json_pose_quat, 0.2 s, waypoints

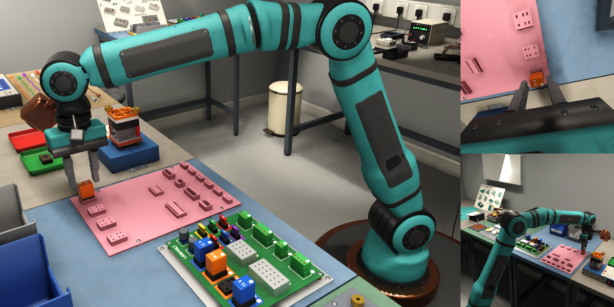R 862 -98 55, 0 0 -100, 96 26 0, 38. Camera 838 751 512, -30 -84 -45, -94 34 0
{"arm": {"position": [0.862, -0.098, 0.055], "rotation": [0.001, 0.607, 0.795, 0.001], "gripper": 0.038}}

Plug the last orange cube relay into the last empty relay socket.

{"arm": {"position": [0.861, -0.097, 0.037], "rotation": [0.002, 0.605, 0.796, -0.001]}}
